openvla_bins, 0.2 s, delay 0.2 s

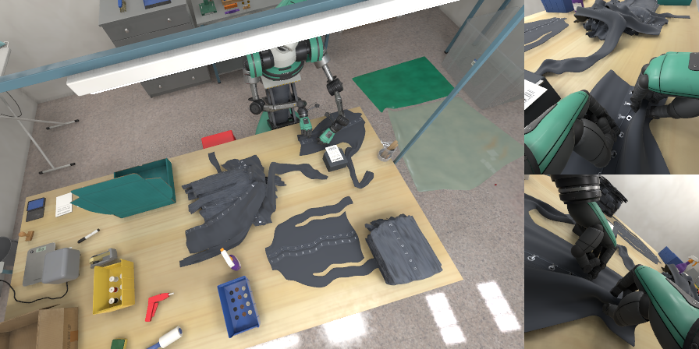R 320 -267 1691, 13 65 75, 17 73 -67, 0, tips 15 39 124, 16 57 126, 6 44 66, -10 40 59, -22 40 53. L 378 -243 1688, -32 9 94, 51 -82 25, 0, tips 21 -44 80, 19 -41 121, 6 -43 75, -10 -40 66, -22 -39 60. Base. Camera 1450, -8 -44 -90

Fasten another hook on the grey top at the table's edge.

128 126 125 103 134 127 0 128 128 128 128 128 128 128 129 127 128 128 128 128 129 127 128 128 128 128 128 128 0 128 128 128 128 128 128 128 128 128 128 128 128 128 128 128 128 128 128
